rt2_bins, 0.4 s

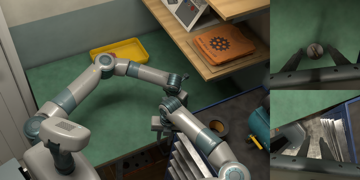R 483 -79 192, 1 0 -100, 72 -70 0, 34. L 799 110 19, 34 5 -94, 15 -99 0, 93. Base. Camera -115 -509 1449, 43 45 -78, 75 -66 3

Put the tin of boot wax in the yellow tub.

0 128 128 128 128 128 128 187 128 128 129 127 128 130 114 128 128 128
